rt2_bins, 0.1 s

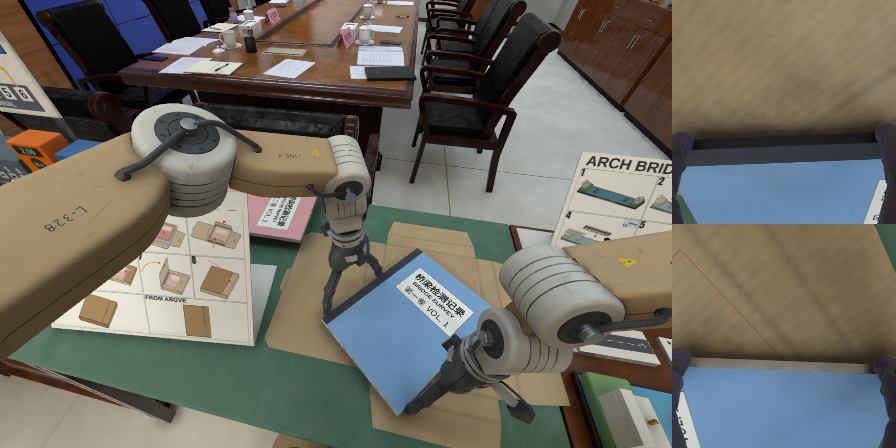R 287 -125 24, 9 12 -99, -78 63 0, 126, tips 0 -75 146, 0 74 147. L 426 50 26, -12 -14 -98, 78 -63 0, 126, tips 0 74 146, 0 -74 146. Base. Head 13 46. Camera 102 17 566, 68 15 -72, 22 -98 0

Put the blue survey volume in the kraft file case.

0 131 124 128 128 129 136 0 128 128 128 128 128 128 126 127 128 128 128 134 0 128 128 128 128 128 128 128 128 128 128 128
